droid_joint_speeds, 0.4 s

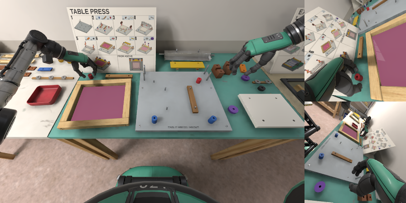R joints -32 109 36 93 139 -68 -71, 480 -337 158, 1 0 -100, 25 97 0, 29, tips 15 25 124, 24 69 125, 7 69 125, -10 41 65, -21 39 59. L joints 60 41 -29 57 81 -82 -63, 613 345 30, 0 0 -100, -50 87 0, 37, tips 15 -21 124, 24 -73 125, 6 -73 125, -10 -40 66, -21 -39 60. Torso joints 221. Base. Head 0 46. Camera 144 0 440, 57 0 -82, 0 -100 0

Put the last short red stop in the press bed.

[0.00, 0.00, 0.00, 0.00, 0.00, 0.00, 0.00, 0.70, 0.000, 0.000, 0.000, 0.000, 0.000, 0.000, 0.000, 0.000, 0.000, 0.000, 0.000, 0.000, 0.000, 0.000, 0.000, -0.01, -0.02, 0.00, -0.03, -0.01, 0.02, -0.03, 0.62, 0.000, -0.006, 0.000, 0.000, 0.003, 0.000, 0.001, 0.004, 0.000, 0.000, 0.000, 0.000, 0.000, 0.000, 0.000, 0.000, 0.000, 0.000, 0.000, 0.00, 0.00]
